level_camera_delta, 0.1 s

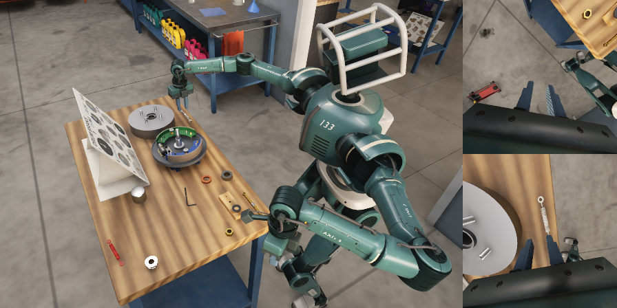R -231 872 1319, 1 100 0, 84 -1 54, 26. L 121 740 441, 0 100 1, 50 -1 87, 26. Base. Camera 947, 0 67 75, 100 -1 0

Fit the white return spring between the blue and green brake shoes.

R503515527500499500500 L500500500
